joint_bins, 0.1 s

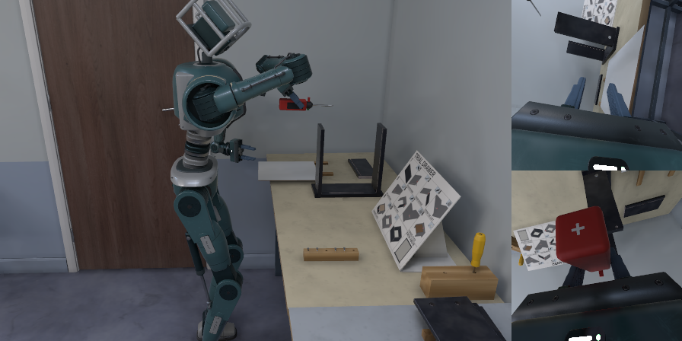R joints 110 -6 -89 107 70 -99 -69, 385 107 411, 67 0 -74, 1 100 1, 42. L joints 19 74 -120 80 66 97 81, 196 417 93, 86 -51 -1, -1 1 -100, 41. Torso joints 476. Base. Camera 175 -1688 829, 2 93 -36, 100 -2 -1

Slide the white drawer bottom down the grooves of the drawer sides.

128 128 128 128 128 128 128 74 120 113 131 108 135 133 133 94 128 128 128 128
